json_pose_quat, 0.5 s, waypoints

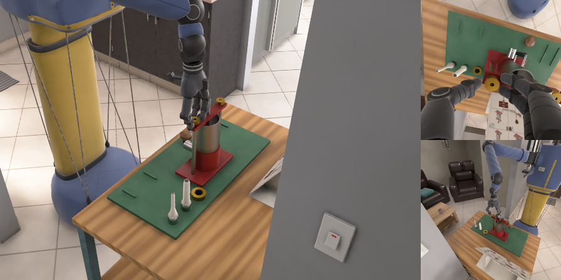R 858 -280 1141, 6 1 -100, -20 98 0, 36, tips 0 -30 176, 15 29 178, -15 28 177. Base. Camera 1561 -1261 2030, -42 65 -63, 82 58 5
{"arm": {"position": [0.858, -0.280, 1.141], "rotation": [0.029, -0.101, 0.994, 0.002], "gripper": 0.036, "thumb": [0.000, -0.030, 0.176], "index": [0.015, 0.029, 0.178], "middle": [-0.015, 0.028, 0.177]}, "base": [0.000, 0.000, 0.000]}

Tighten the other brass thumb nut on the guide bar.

{"arm": {"position": [0.859, -0.278, 1.141], "rotation": [0.018, -0.559, 0.829, 0.013], "middle": [-0.015, 0.029, 0.177]}, "base": [0.000, 0.000, 0.001]}
